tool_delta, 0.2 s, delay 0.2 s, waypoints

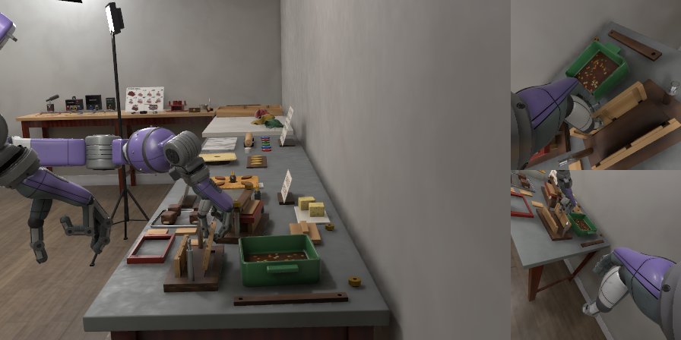R -294 272 755, 0 100 0, 85 0 52, 66, tips 15 6 125, 24 87 125, 6 87 125, -10 41 66. L -117 405 1200, -21 97 10, -98 -22 3, 7, tips 15 -35 124, 24 -58 125, 6 -57 126, -10 -43 56. Base. Camera 490, -1 20 98, 100 3 0

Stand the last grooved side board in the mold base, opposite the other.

R501500500500500500501t500499500i500500500m500500500r500500500 L502497513500498500493t501486495i499506498m500506498r500501500 B500500500
